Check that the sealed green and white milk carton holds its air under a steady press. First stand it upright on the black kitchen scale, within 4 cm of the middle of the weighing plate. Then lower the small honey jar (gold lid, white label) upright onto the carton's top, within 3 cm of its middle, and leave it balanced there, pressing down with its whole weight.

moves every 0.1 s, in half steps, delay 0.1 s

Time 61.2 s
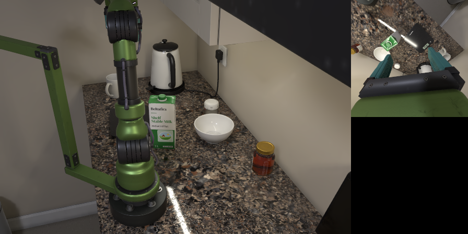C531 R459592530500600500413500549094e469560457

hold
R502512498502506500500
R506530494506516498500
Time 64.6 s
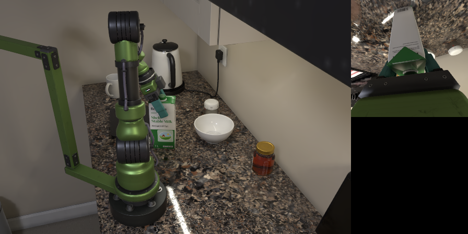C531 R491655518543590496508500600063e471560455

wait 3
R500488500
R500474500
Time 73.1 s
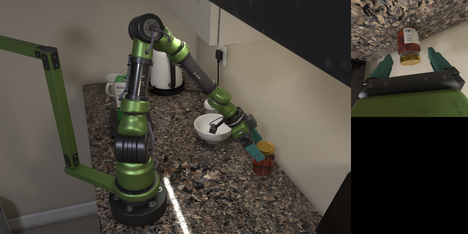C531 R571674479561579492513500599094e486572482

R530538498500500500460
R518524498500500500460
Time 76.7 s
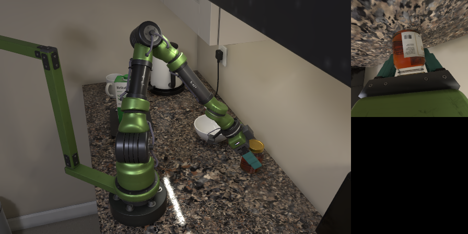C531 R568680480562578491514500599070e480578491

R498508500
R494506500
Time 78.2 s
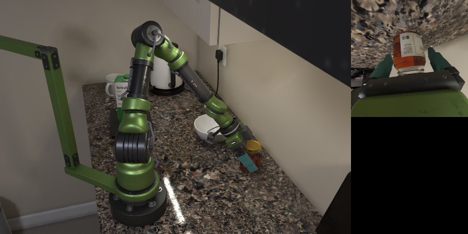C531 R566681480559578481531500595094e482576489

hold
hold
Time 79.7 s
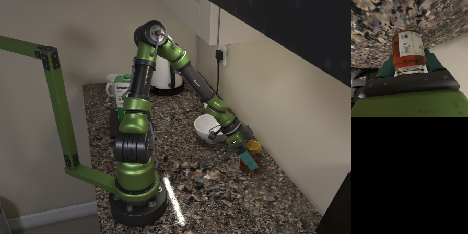C531 R567681479559578480532500595072e483576488

R500460500
R500452500
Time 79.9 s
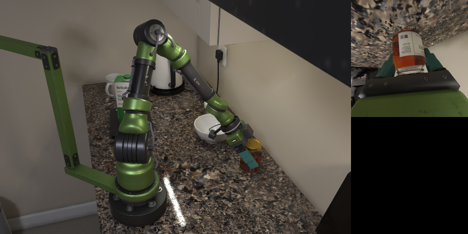C531 R567678479559578480532500595072e483573484

R500454500
R500466500
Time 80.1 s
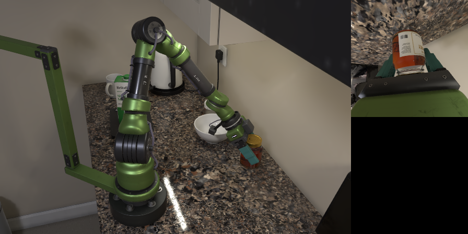C531 R567673479559578480532500595072e482569478

R500482500
hold
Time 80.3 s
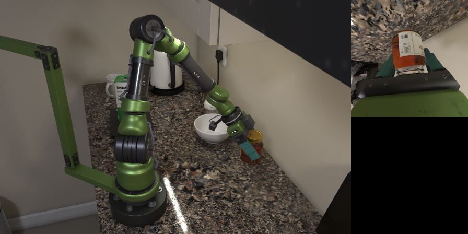C531 R567670479559578480532500595072e482568476

hold
hold
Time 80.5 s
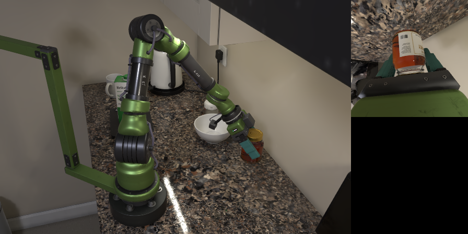C531 R567670479559578480532500595072e482568476

R488486510500498500500
R474470518500496500500
R458454529500492500500
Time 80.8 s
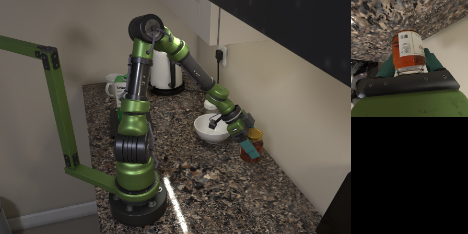C531 R565668481559578481531500595072e479566473

R446446537500490500500
R435440547500488500500
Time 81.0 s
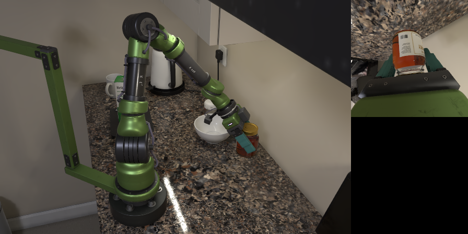C531 R560663484560578483528500596072e476563465

R427440551500486500500
R425440553500484500500
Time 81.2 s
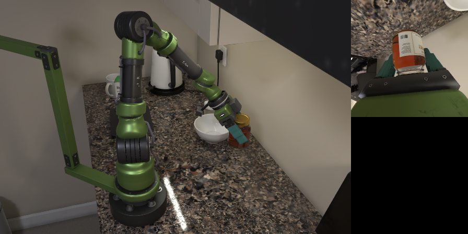C531 R553656489560578485523500597072e474560456

R423442553500484500500
R421444555500484500500
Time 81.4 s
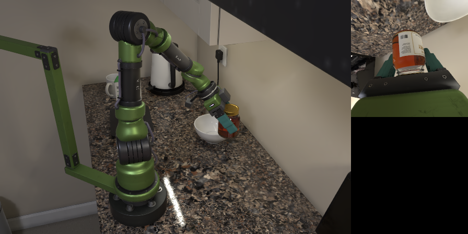C531 R545650495561578489517500598072e475559447

R421446557500482500500
R419448559500482500500
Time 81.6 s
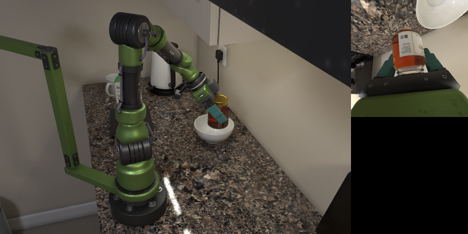C531 R536645501562578493511500599072e476559442

R419450559500482500500
R417452559500482500500
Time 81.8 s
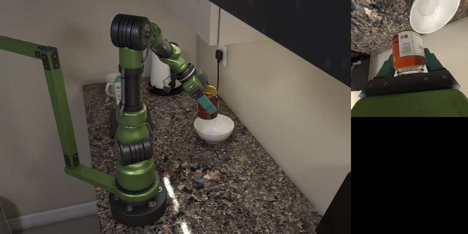C531 R527639507562578497505500600072e476559441

R415454559500480500500
R415456559500480500500
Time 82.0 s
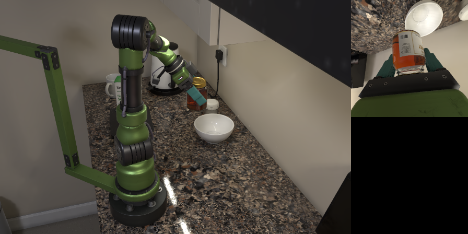C531 R518634513562579501498500600072e475559441

R415458561500482500500
R413460561500482500500
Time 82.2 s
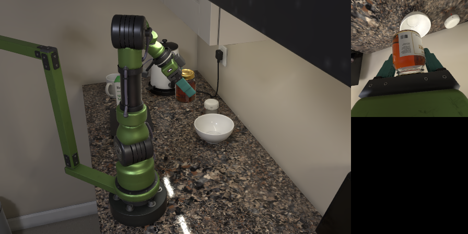C531 R509630519562579505491500600072e474559444

R413462559500482500500
R413464559502482500500
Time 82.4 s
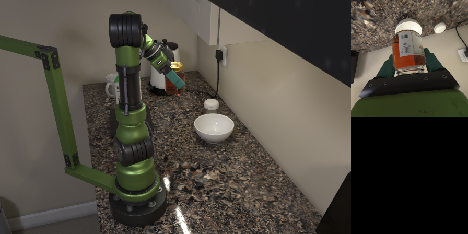C531 R500626526561579509484501599072e471559447

R413466559502482500500
R413470559500484500500e477508544
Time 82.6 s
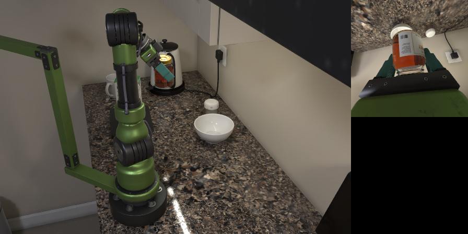C531 R490622532560578514478500597072e468559451

R411474559500486500500e481510552
R415478559500486500500
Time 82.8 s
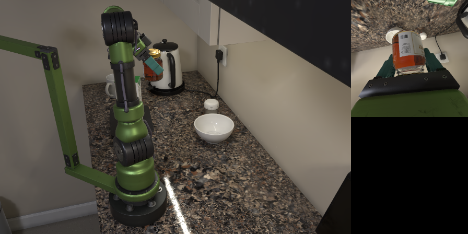C531 R481619539560579517472500596072e466560456

R415482557500486500500
R425488549502488500500
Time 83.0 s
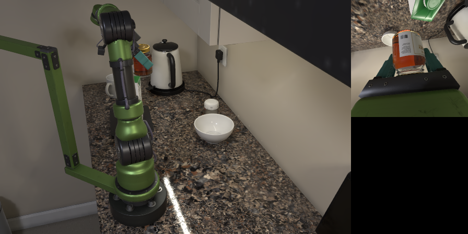C531 R471617545559579520467501594072e463562462

R439496539502492500500
R458502527e488514532
